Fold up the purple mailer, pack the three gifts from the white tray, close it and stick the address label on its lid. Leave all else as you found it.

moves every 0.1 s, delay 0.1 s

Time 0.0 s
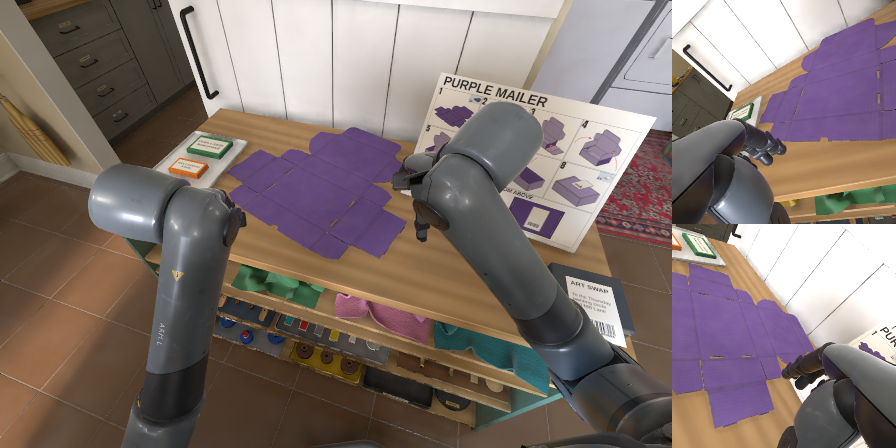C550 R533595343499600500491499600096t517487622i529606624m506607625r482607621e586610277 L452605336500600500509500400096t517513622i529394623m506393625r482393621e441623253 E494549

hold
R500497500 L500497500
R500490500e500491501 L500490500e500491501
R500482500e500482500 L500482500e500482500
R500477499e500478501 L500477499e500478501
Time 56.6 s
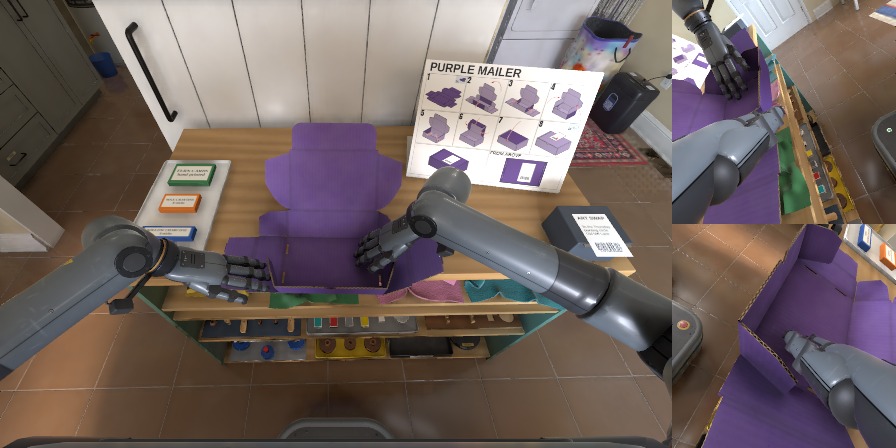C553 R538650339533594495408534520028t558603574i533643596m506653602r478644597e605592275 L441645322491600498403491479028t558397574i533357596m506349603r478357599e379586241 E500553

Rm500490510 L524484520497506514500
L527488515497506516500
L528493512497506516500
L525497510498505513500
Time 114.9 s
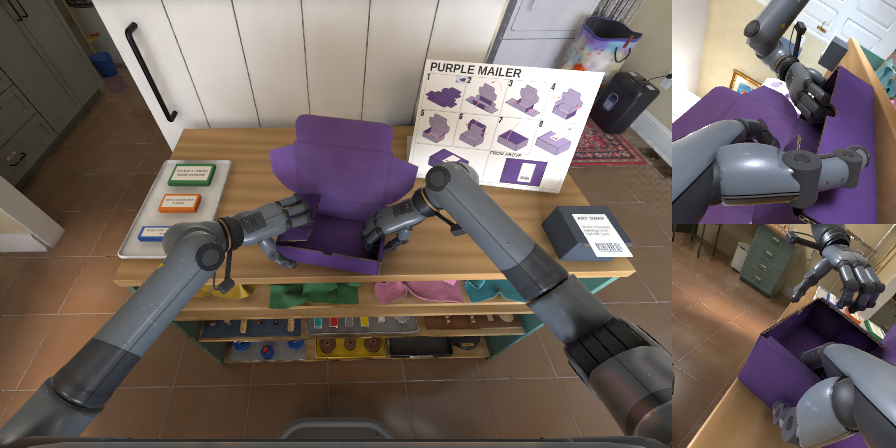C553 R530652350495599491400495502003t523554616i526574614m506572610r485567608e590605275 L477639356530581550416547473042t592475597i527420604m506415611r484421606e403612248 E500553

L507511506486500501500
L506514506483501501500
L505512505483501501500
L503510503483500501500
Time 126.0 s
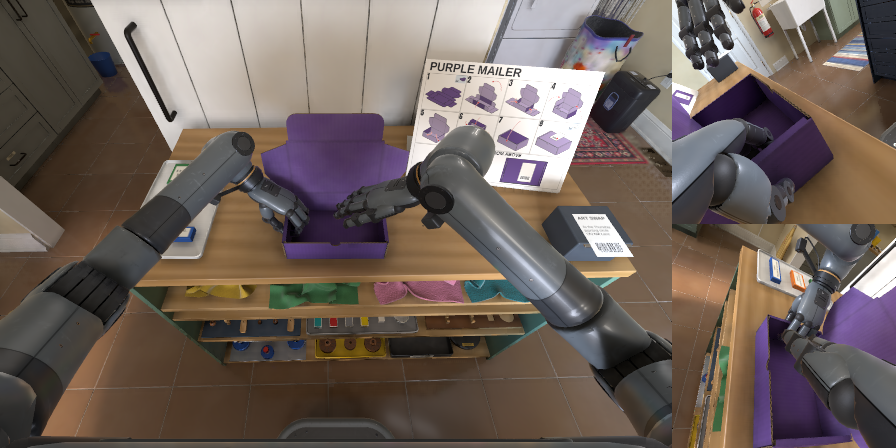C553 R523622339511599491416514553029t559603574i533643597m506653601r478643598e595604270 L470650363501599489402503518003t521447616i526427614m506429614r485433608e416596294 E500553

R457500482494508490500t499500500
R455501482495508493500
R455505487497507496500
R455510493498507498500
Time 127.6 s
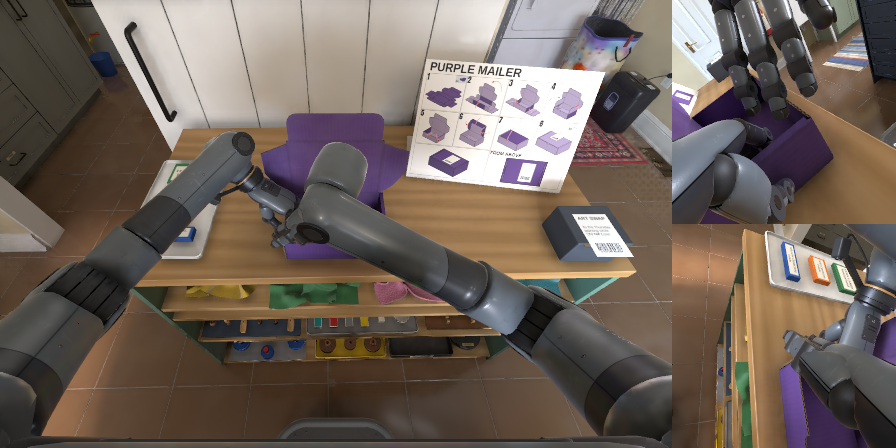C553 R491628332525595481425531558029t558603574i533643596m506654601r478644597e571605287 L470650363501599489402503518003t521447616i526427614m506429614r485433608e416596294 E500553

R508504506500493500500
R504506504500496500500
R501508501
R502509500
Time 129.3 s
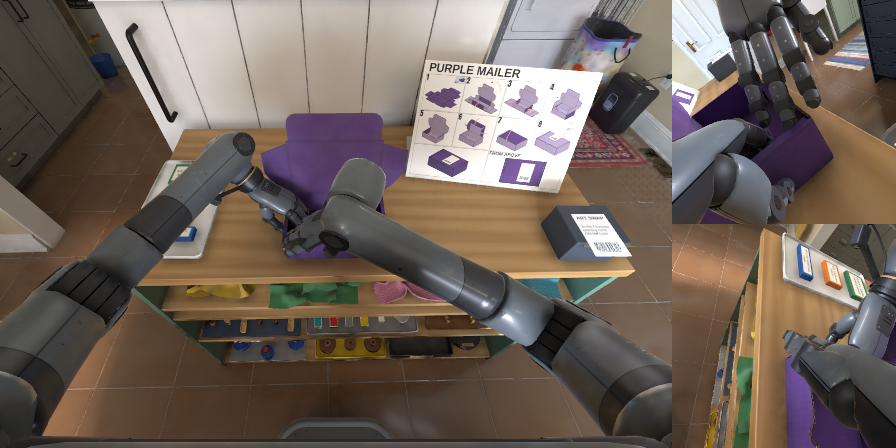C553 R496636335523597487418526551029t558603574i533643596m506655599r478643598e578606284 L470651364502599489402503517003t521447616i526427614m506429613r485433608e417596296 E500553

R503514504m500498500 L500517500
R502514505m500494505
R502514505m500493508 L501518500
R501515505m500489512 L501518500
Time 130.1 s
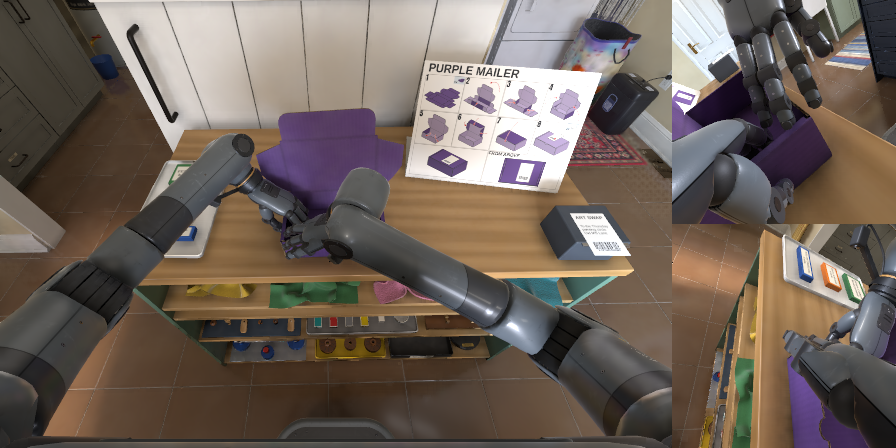C553 R496639335520597490417522551031t558603574i533643596m506659590r478645597e579607282 L469652365503599490402504518003t520448616i526428614m506429613r485433607e417596297 E500553

R502514506m500485518r500501499
Rm500485518
Rm500484519
R502513505m500483520r500502497
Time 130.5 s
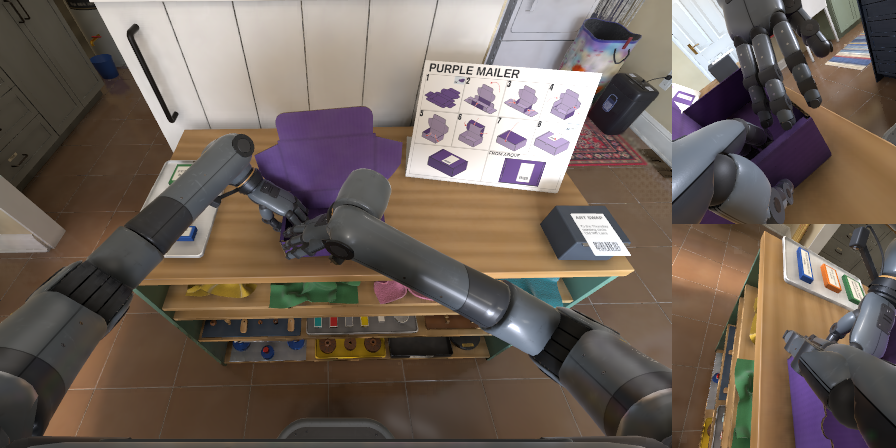C553 R496639335519598490417522551032t558603574i533643596m506660591r478644598e580608282 L469652365503599490402505518003t520448616i526428614m506429613r485433607e417596296 E500553

R500508505m500483520 L501515500
R497500505m500482520r500502498 L501513500
R497491505m500483519r500503496
R500484505493501492500m500486515
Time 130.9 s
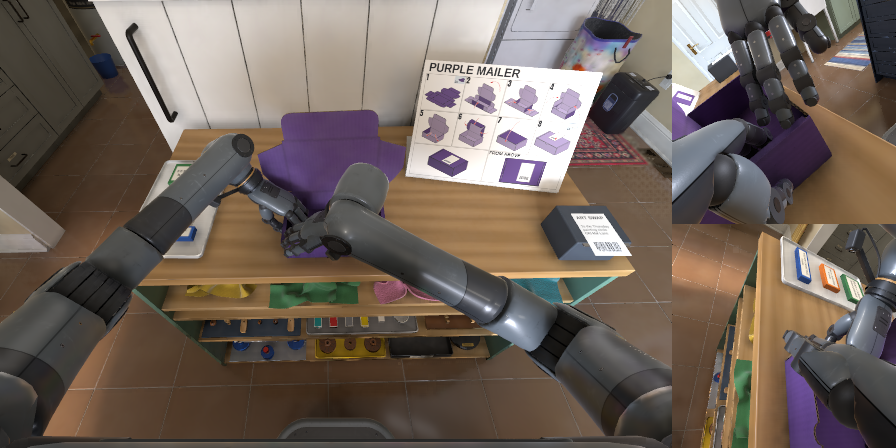C553 R495636335521597488418524552029t558603574i533643596m506654600r478643599e579607282 L470652364503599490402505518003t520448615i526427614m506429613r485433607e417596295 E500553

R514482513493497491500m500487512
R530483524493493490500m500503497r500500499
R539489531493491490500m500508493r500498502
R539495534494490492500m500510491
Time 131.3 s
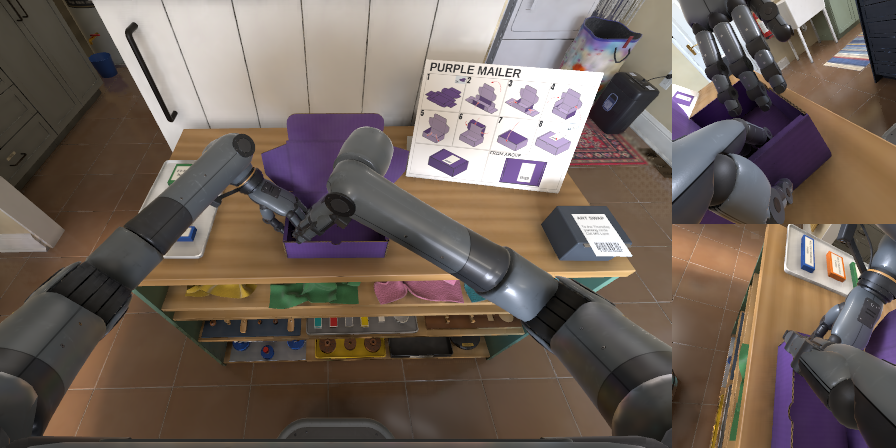C553 R505629341533593482418537544024t558603574i533643596m506644611r478646595e578601289 L470652364503599490402504518003t520447615i526427614m506429613r485433607e417596295 E500553

R536504535496489493500m500507493
R533513535498488495500
R527526534498489496500
R521534531499491497500
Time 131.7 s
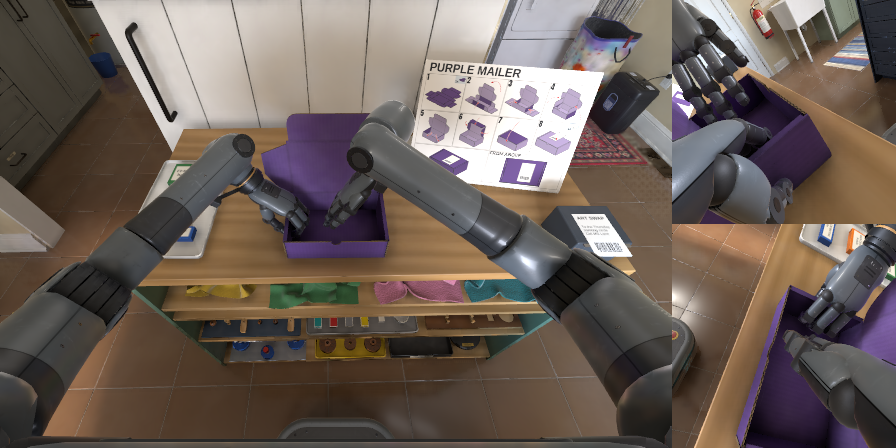C553 R521631355544588484416547527028t558603574i533643596m506653602r478644597e581594295 L470652364502599490402504518003t520447615i526426614m506429613r485433607e417596295 E500553

R513532524500493498500
R508527516501495499500
R504527509501497500500
R501528504
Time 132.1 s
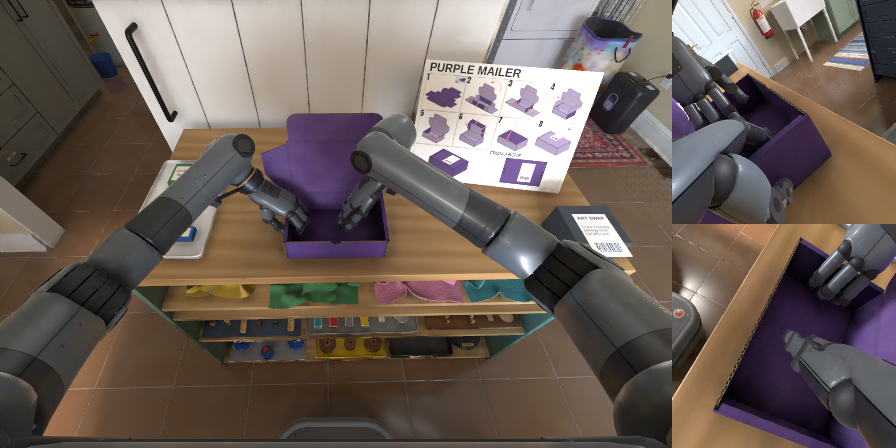C553 R527644363548587488415550519028t558603574i533643596m506653602r478644597e578592297 L470652364503599490402504518003t520447615i526426614m506429613r485433607e417596295 E500553

R499524502m500501499
R500527500
R498525501m500501499 L500513501
L500513501
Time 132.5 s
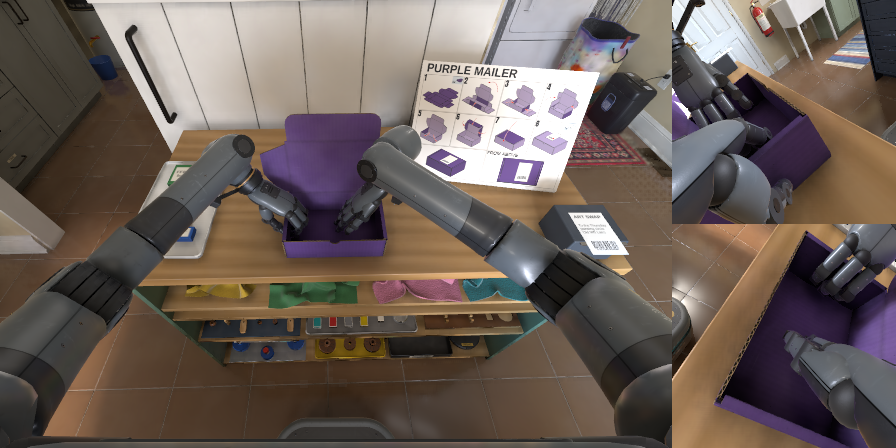C553 R526648365542591492411542519030t558603574i533643596m506656598r478644597e578594297 L469652365502600490402504518003t520447615i526427614m506429613r485433607e416596296 E500553

R497519500 L499513501
Rm500497503
Rm500496504 Lt501499500i500496499m500494499r499494498
Rm500496504 Lt501523506i501493498m500493497r499494497
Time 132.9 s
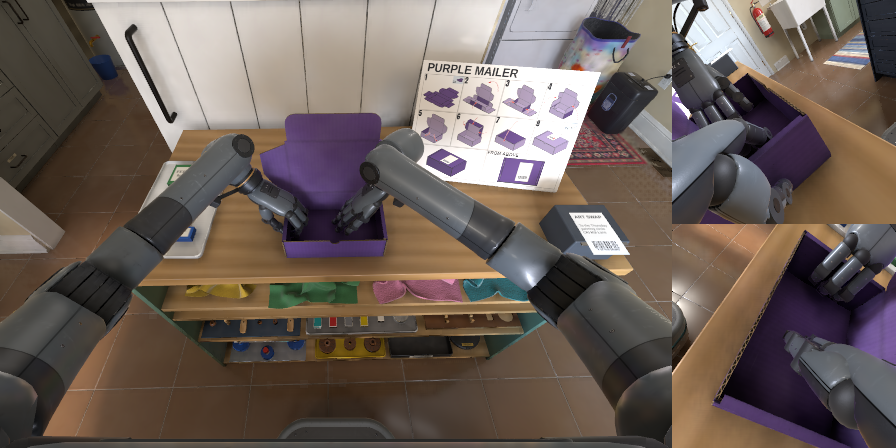C553 R526649365540592493411540520030t558603574i533643596m506657597r478644597e579595295 L469652365502599490402504518003t520447615i526426614m506429614r485433607e416596296 E500553

Rm500495505 Lt504530508i501487502m500488502r499488503
Rm500495505 Lt505532507i499505503m500496504r500495504
R500518499m500495505 L500504504t499533504i499507503m500505503r500503503
Rm500494505 Lt494527502i499507503m500507503r501505503
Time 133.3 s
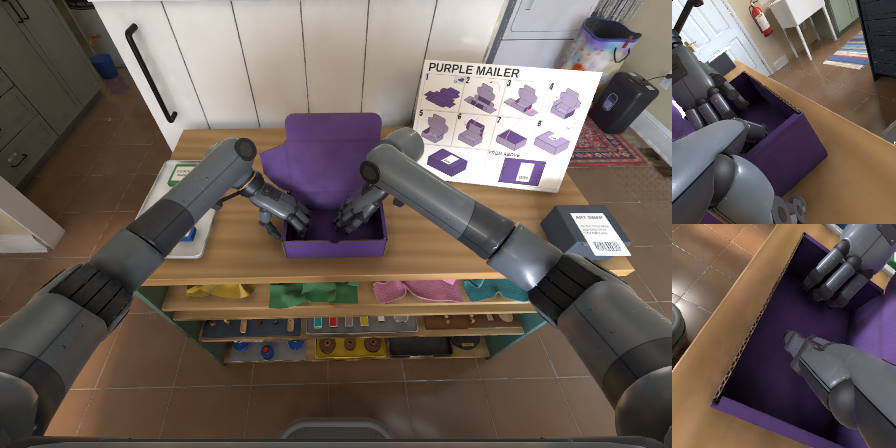C553 R525649365539592493410540520029t558603574i533643596m506655599r478644597e579595295 L469653364501599490402503518034t524470621i527421616m506420615r485423609e416597295 E500553

R500518499m500495504 Lt488522500i499505502m500505503r500504503
Rm500495503 Lt483518499i500503502m500501503r500500503
Rm500493506 Lt481514499i500501502m500499503r500498503
Rm500493508 Lt484510499i500500502m500498503r500497503
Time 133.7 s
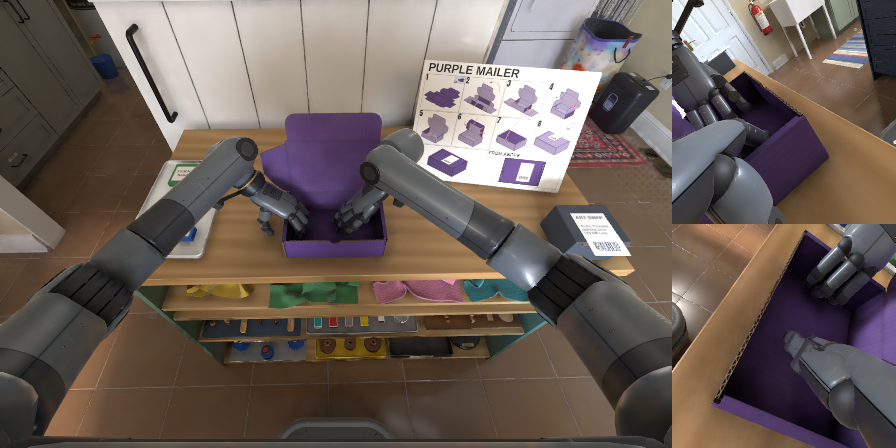C553 R526649365540592493411540520030t558603574i533643596m506657594r478644597e579595295 L470653364501599490402502518048t513491622i526427619m506426619r485428612e417597296 E500553

Rm500492510 Lt493506499i500501502r500497503
Rm500491511 Lt505506500i500502502r500497503
Rm500491512 Lt516509501i500501502m500497502
R499513499m500490513 L497505503t516510501i500499502m500496503
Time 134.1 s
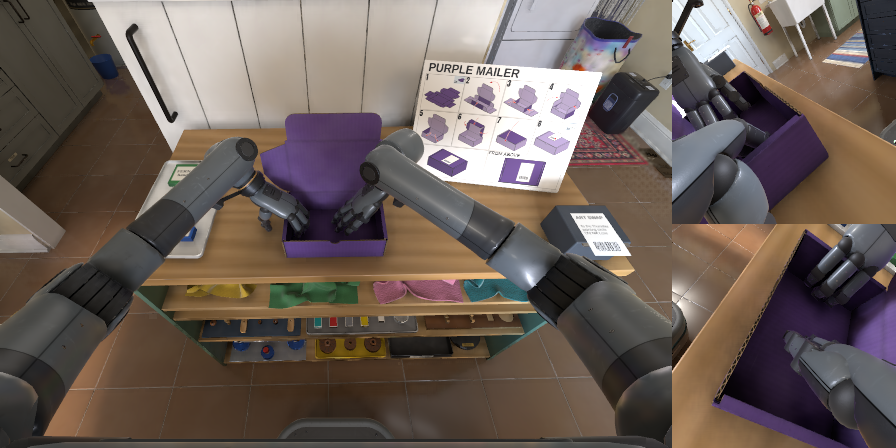C553 R526649365540591493411540520030t558603574i533643596m506657594r478644597e579595295 L470653364501600490402503518056t504499621i526427622m506425620r485424616e416597295 E500553

R499503499m500490514 L498495503t516510500i500495502
R500491499m500489514 L498483503499499500500t506506500i501493501m500495503
R508478496496501493500 L500473504502493501500t497503499i501494499m500499500
R518467492498501498500m500491509 L503469503505487502500t493500500i500500499m500502500r500501501
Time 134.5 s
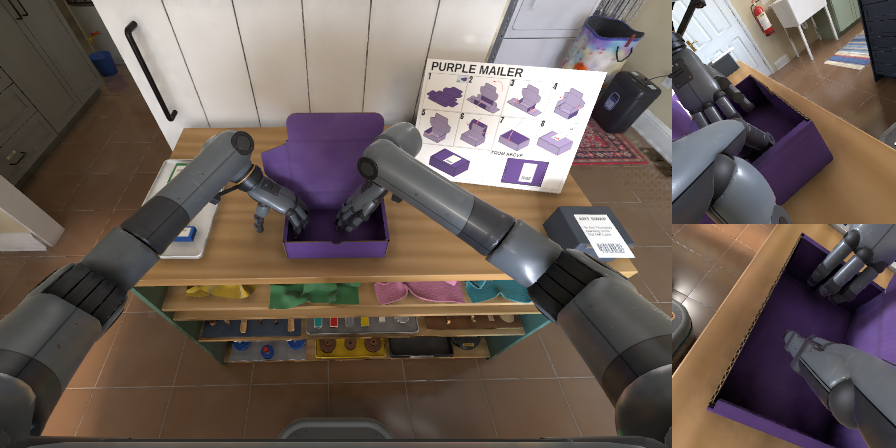C553 R527646363543590490412544519027t558603574i533643596m506651604r478644597e580594293 L470648363501599490401503516073t521510622i526421624m506420624r485423617e416596293 E500553

R522461490500501503500m500501499 L506467501506484503500t493499500i500504500m500504500r500501502
R523463491501502505500m500506495 L503469501506483503500i499505501m500504501r500502503
R524475496502506507500m500506494 L490478499504483501500i500504502
R525488500502510509500m500504496 L478487496501483500500
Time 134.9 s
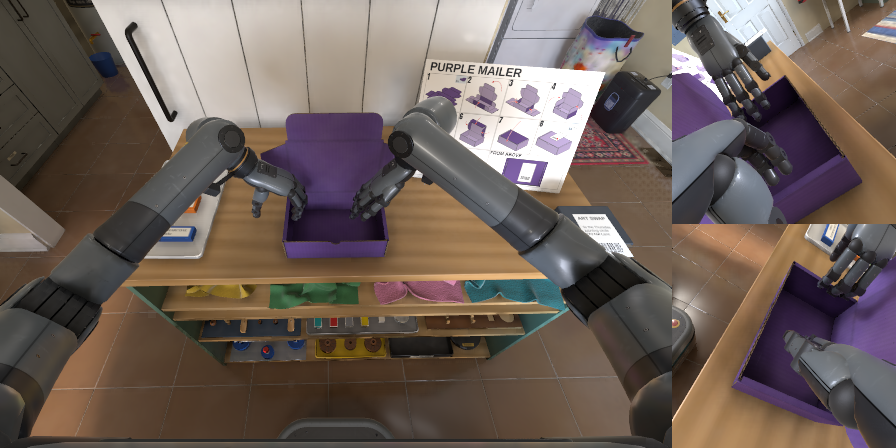C553 R536630360537592490410538522027t558603574i533643596m506651604r478644597e588592291 L470634365499600498400499492069t513510622i526424624m506424624r485424620e408596289 E500553

R525493502503512510500 L472490494500484500500r500501501
R526493501504512511500m500499500 L471489492500484500500
R527493500504512511500 L472489491500483500500
R527494500503511510500 L474490493500483500500
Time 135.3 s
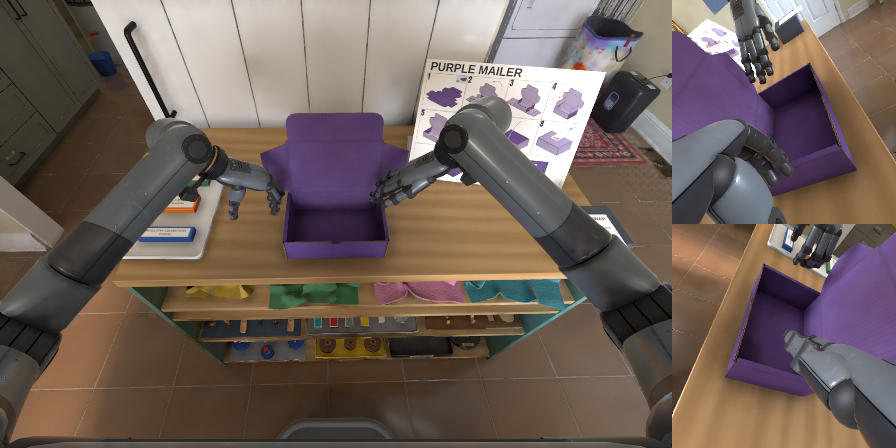C553 R547627360520598490411522539026t558603574i533643596m506649606r478644597e598593281 L459629362499600499406499466068t513509622i526425625m506425624r485425621e400597279 E500553

R522496501503509508500m500505494 L479492495499487500500
R515497502502507506500 L484495496499491500500
R507499501 L492498498500495500500
hold
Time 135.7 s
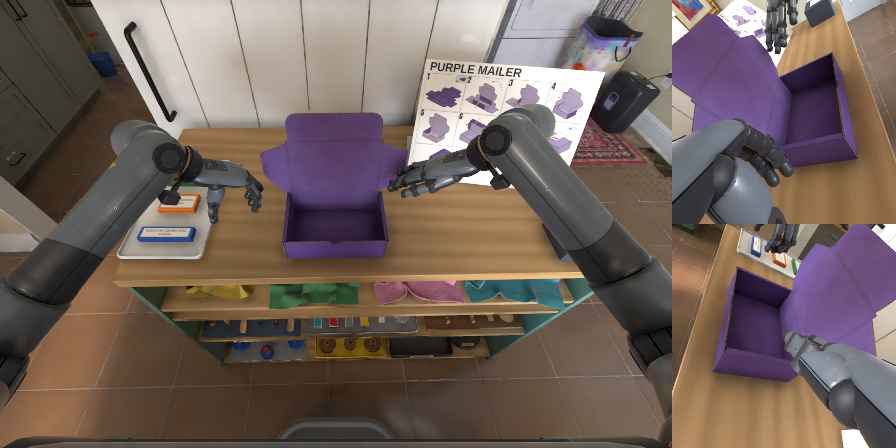C553 R554625360507599493415510551027t558603574i533643596m506650605r478644597e603595273 L450626360500600498413499450068t513509622i526425625m506425624r485425621e394596271 E500553

Rm500499500
hold
hold
Rm500505494
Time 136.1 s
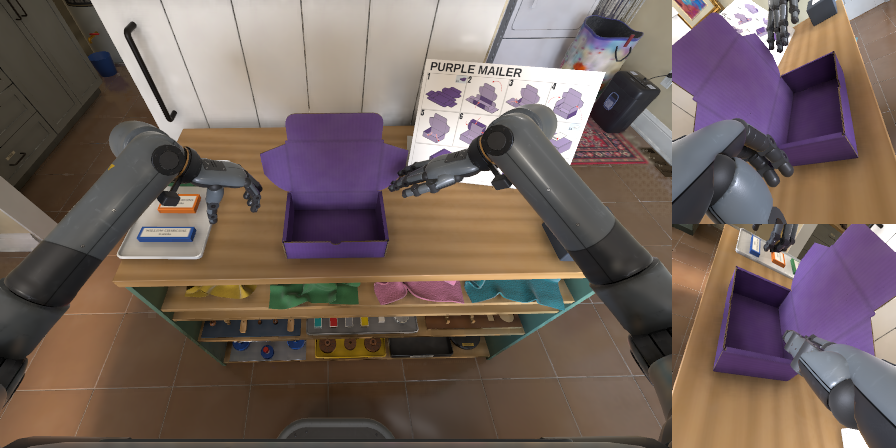C553 R555625360507599492415510551025t558603574i533643596m506647608r478644597e603595273 L450626360500600498414499450068t513509622i526425625m506425624r485425621e394596271 E500553

L499500499
R501500500 L500499498
L500499498
hold
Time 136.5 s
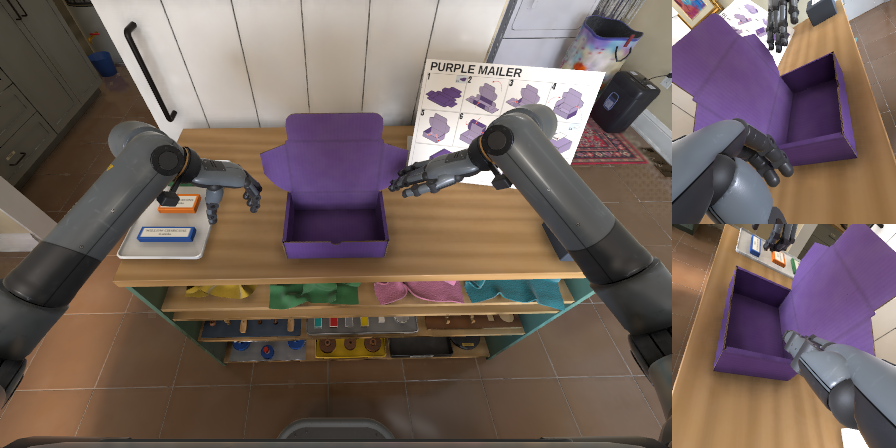C553 R555625360507599492415510551027t558603574i533643596m506650606r478644597e603595273 L450626359500600498414499450068t513509622i526425625m506425624r485425621e394596270 E500553

hold
Rm500499500
Rm500503496 Li500498501m500500501
Lt501501500i501490502m500494502r500497501
Lt502502500i502480501m500483502r499488502
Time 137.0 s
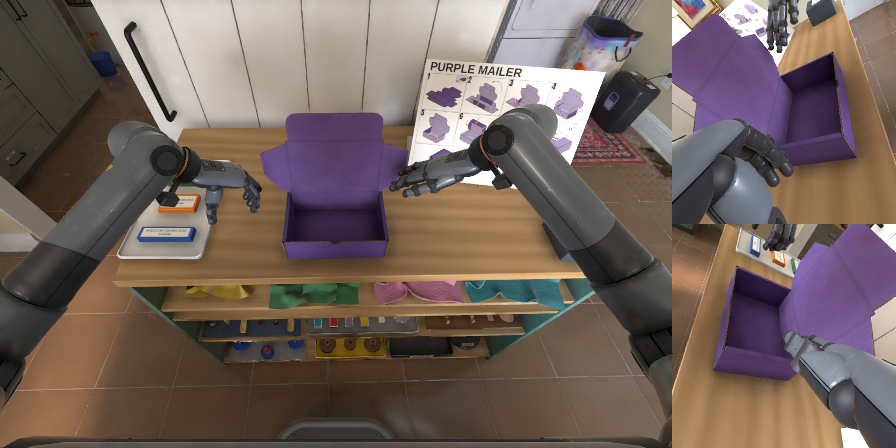C553 R555625360507599492415510551026t558603574i533643596m506648607r478644597e603595273 L450626359500600498414499450069t513509622i526424625m506425625r485425621e393596270 E500553

Lt503503500i503473498m500476501r498479501
Lt503503500i502481498m500476499r498477500
Li501488497m500483498r498482498
Lr499488498
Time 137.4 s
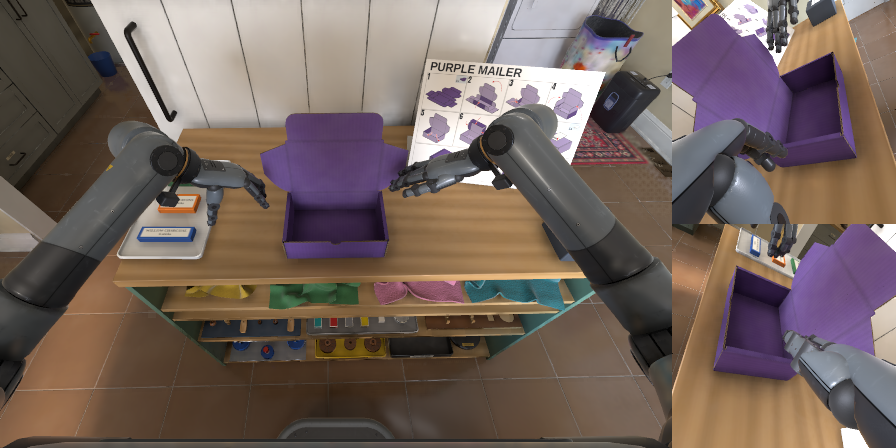C553 R555625360507599492415510551027t558603574i533643596m506650606r478644597e603595273 L450626359500600498414499450096t516513622i529397624m506399626r483403623e393596270 E500553

Lr499493499
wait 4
Rt501500500
Rt513490505i499495506r500499501
Rt523465522i498486514m500491506r501494507
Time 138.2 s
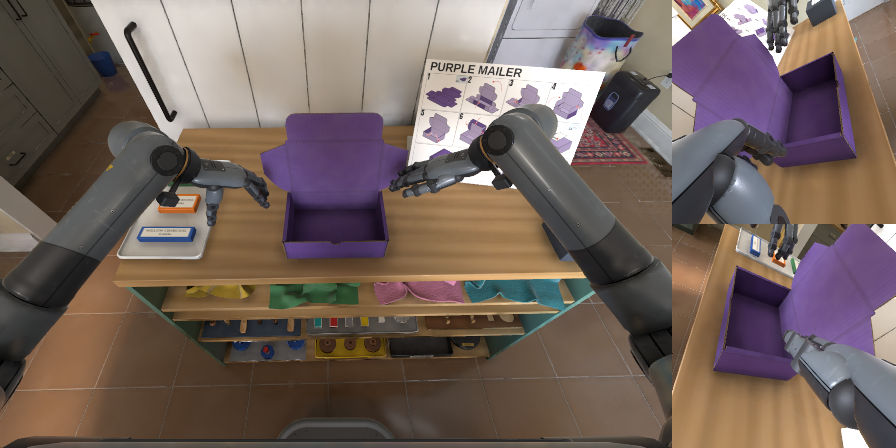C553 R555625360507599492415510551027t558603574i533643596m506650606r478644597e603595273 L450626359500600498414499450096t517513622i529397624m506393625r482393621e393596270 E500553

Rt512435540i497471523m500475515r502484514
Rt476413545i497470521m500461518r502478517
Rt441415530i498479513r503475516
Rt449444512i499488506m500483505r502482509
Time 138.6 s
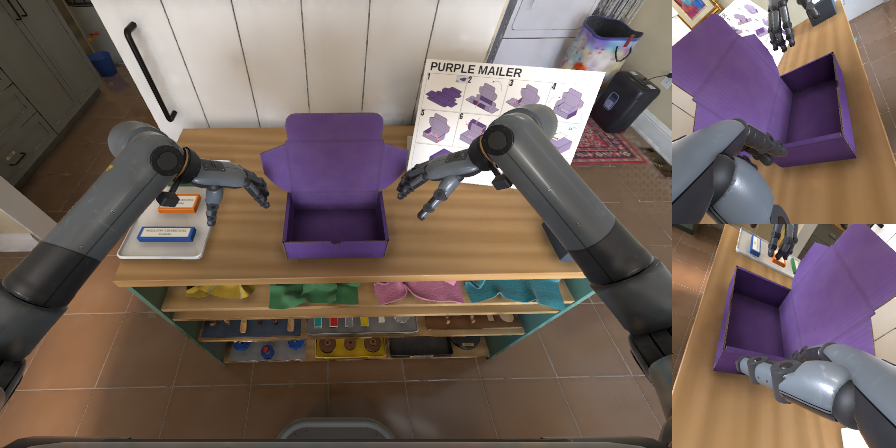C553 R555625360507599492415510551060t574546611i530618618m506626620r480630610e603595273 L450626359500600498414499450096t517513622i529396624m506393625r482393621e393596270 E500553

Rt466470498m500492501r502485506
Rt487488497m500496500
Rt493495498
hold
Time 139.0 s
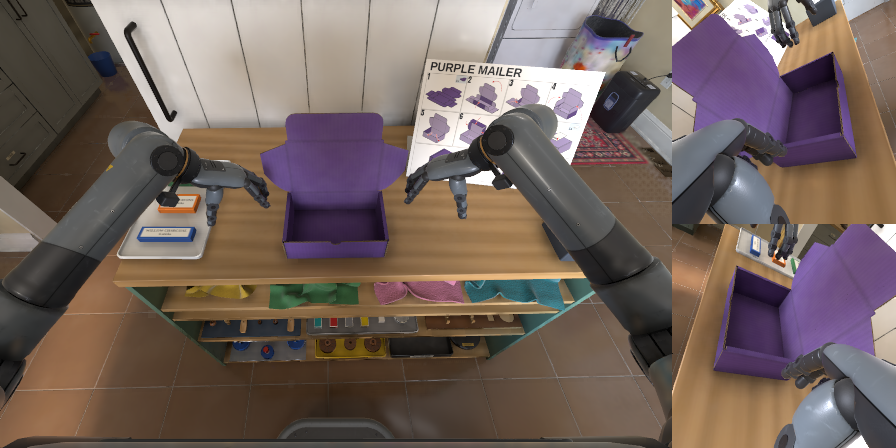C553 R555625360507599492415510551096t520489623i529606623m506608625r482609620e603595273 L450626359500600498414499450096t517513622i529396624m506393625r482393621e393596270 E500553

hold
hold
B506500500
B518500500
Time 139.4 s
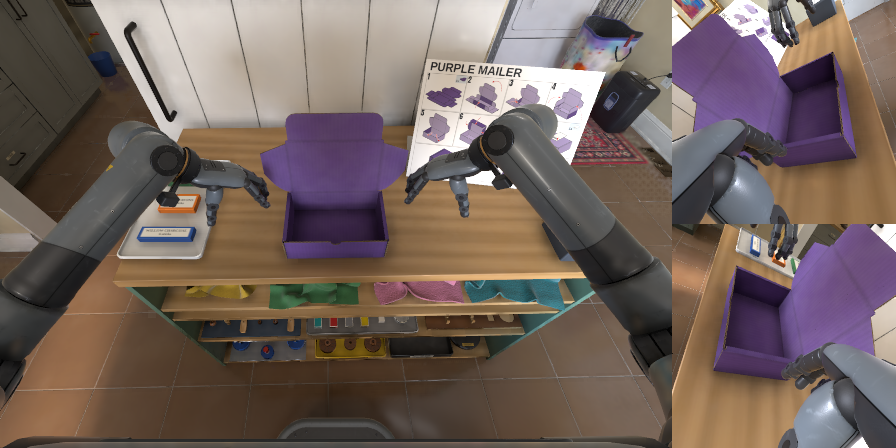C553 R555625360507599492415510551096t517487622i529606623m506607624r482607621e603595273 L450626359500600498414499450096t517513622i529396624m506393625r482393621e393596270 E500553

B527500500
B527500500
B516500500
hold
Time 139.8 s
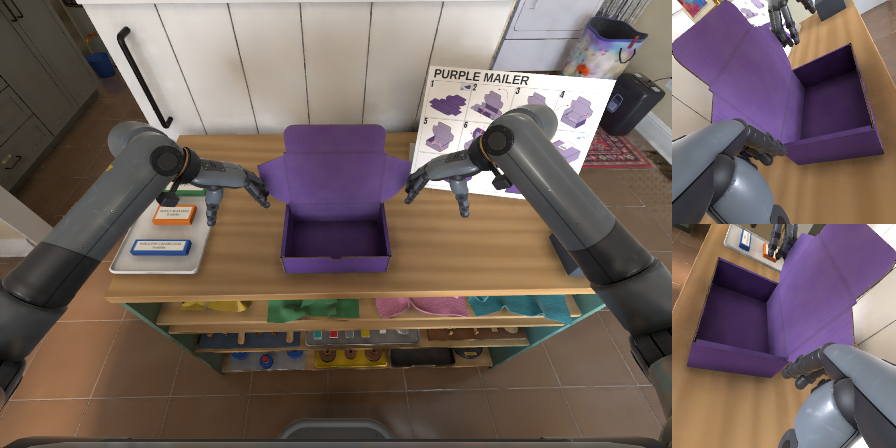C553 R555626360507599492415511551096t517487622i529606623m506607624r482607621e603595270 L450626358500600498414499450096t517513622i529396624m506393625r482393621e393596267 E500553

hold
hold
hold
hold
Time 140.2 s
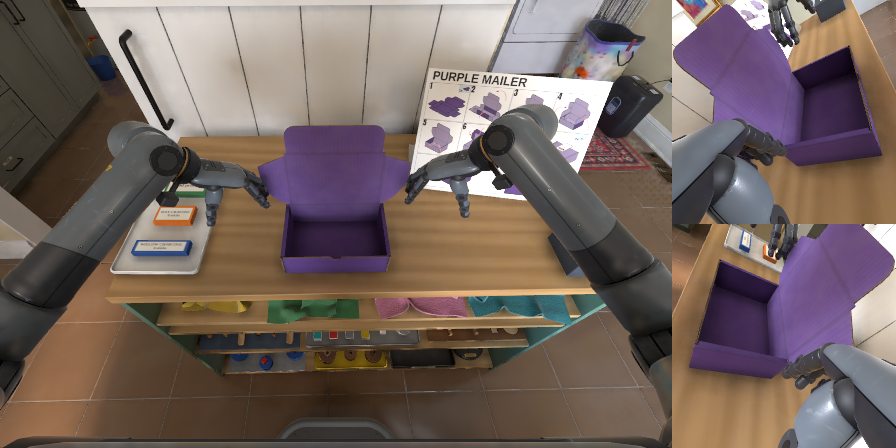C553 R555624361507599493415510551096t517487622i529606623m506607624r482607621e603595275 L450625360500600499414499450096t517513622i529396624m506393625r482393621e393597272 E500553

hold
hold
hold
hold
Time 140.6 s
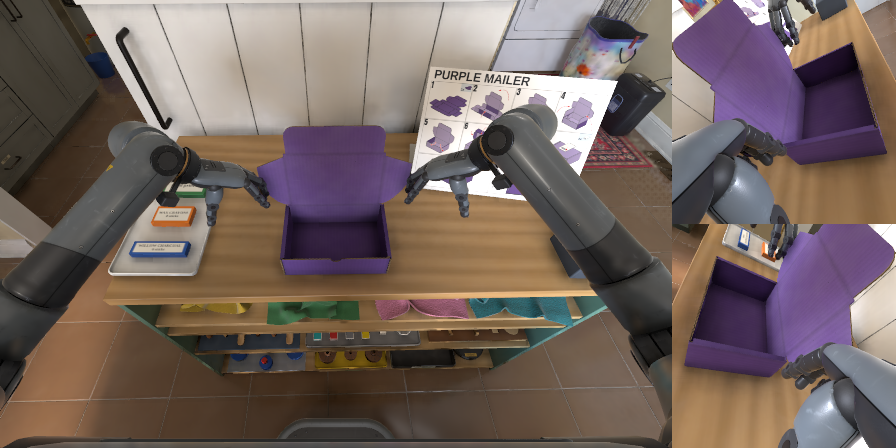C553 R555625360507599492415510551096t517487622i529606623m506607624r482607621e603595272 L450626359500600498414499450096t517513622i529396624m506393625r482393621e393596270 E500553

hold
hold
hold
hold
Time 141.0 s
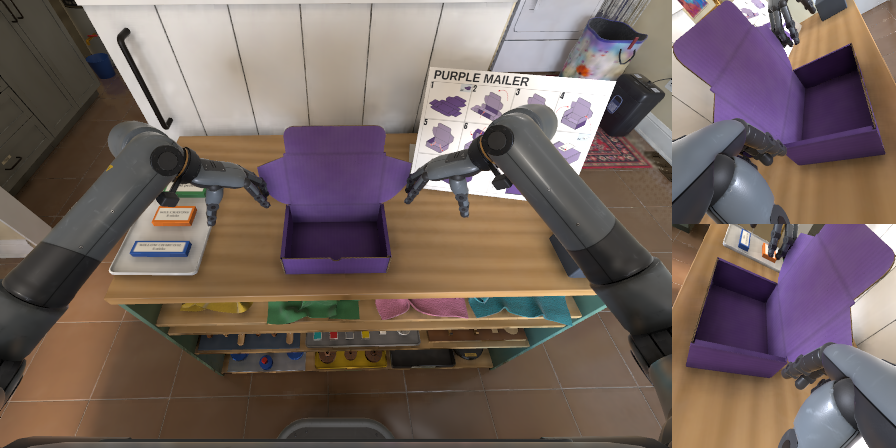C553 R555625360507599492415510551096t517487622i529606623m506607624r482607621e603595272 L450626359500600498414499450096t517513622i529396624m506393625r482393621e393596270 E500553

hold
hold
hold
hold
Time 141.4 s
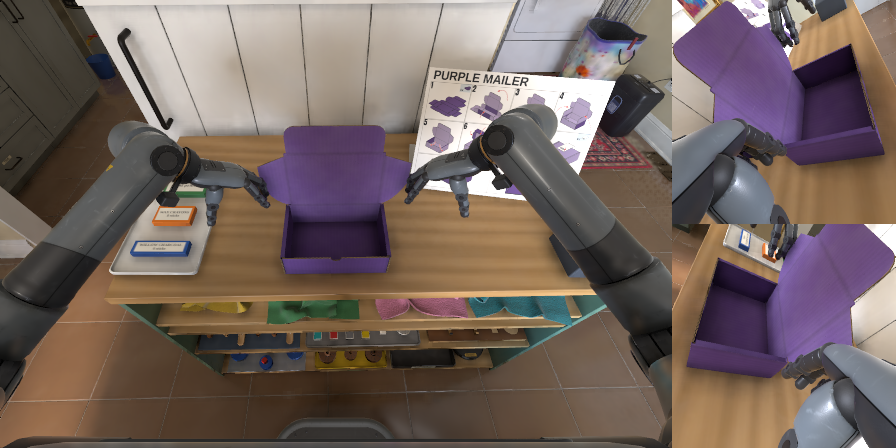C553 R555625360507599492415510551096t517487622i529606623m506607624r482607621e603595273 L450626359500600498414499450096t517513622i529396624m506393625r482393621e393596270 E500553

hold
hold
hold
hold
